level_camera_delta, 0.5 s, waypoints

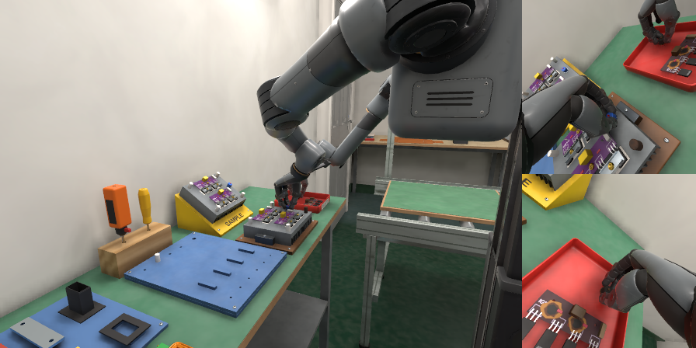R 149 398 1242, 0 100 -1, -89 1 46, 11, tips 18 32 124, 25 61 125, 6 58 124, -14 43 56. L 89 359 999, -1 100 1, 68 1 -73, 6, tips 16 -35 123, 24 -57 124, 6 -58 124, -14 -42 57. Base. Camera 414, -1 24 97, 100 2 0

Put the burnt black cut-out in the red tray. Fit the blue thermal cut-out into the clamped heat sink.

R500501501500500500521t500490500i501510500m500513501r500498506 L496513502500500500494t506463479i498520491m500518490r500500499 B500500500
